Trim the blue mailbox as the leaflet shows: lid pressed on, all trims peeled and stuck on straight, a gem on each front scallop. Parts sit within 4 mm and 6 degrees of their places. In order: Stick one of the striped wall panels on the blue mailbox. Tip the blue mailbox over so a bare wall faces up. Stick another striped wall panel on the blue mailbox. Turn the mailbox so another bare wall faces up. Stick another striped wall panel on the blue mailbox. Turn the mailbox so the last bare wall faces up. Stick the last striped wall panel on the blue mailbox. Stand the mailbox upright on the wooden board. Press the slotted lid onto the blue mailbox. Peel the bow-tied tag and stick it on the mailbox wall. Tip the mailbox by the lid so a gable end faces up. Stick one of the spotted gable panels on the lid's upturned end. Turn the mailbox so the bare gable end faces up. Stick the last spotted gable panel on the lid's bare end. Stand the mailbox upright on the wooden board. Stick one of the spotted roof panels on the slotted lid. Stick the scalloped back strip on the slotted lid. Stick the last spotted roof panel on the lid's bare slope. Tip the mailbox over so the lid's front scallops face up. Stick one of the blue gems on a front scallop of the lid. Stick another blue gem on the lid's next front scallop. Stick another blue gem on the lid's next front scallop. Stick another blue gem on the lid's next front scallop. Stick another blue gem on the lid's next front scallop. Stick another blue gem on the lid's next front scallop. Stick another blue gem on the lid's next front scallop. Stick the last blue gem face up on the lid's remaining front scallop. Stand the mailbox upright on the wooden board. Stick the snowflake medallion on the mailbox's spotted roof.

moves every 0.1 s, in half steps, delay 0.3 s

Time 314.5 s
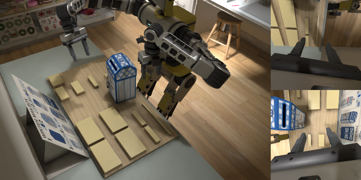C544 R441683490526593474429500430060e442648573 L520686463500600499592500540060e580659434

hold
hold
hold
hold
hold
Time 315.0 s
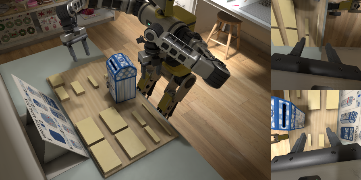C544 R441683490526593474429500430060e442648573 L520686463500600499592500540060e580659434

done
